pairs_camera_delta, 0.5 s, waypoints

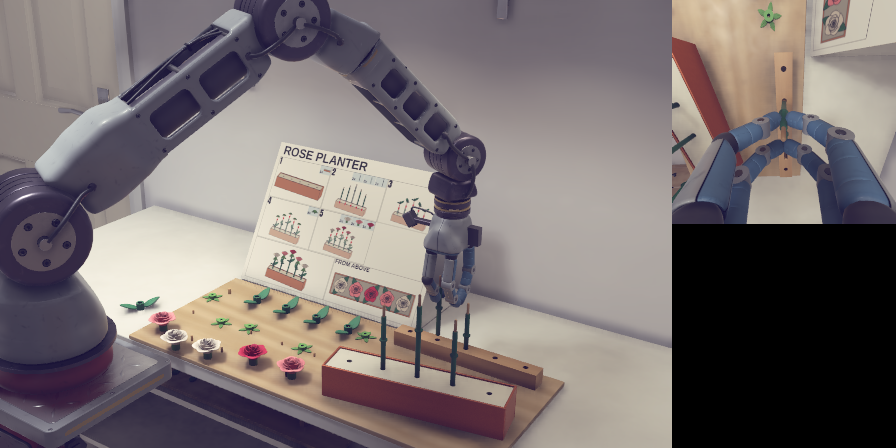R 191 120 1519, 1 93 37, 57 -31 76, 3, tips 18 -9 146, 18 10 146, -18 5 146, -18 -6 146. Base. Camera 802, 0 -93 -37

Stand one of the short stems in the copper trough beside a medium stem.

position x=-70 y=-32 z=-64 rotation rx=-0.1 ry=-4.3 rz=-1.5 grip=-3 thumb thumb_x=+0 thumb_y=+12 thumb_z=-6 index index_x=+0 index_y=-19 index_z=-9 middle middle_x=+0 middle_y=-20 middle_z=-11 ring ring_x=+0 ring_y=+19 ring_z=-10 | base forward=+0 left=+0 turn_left=+0.0
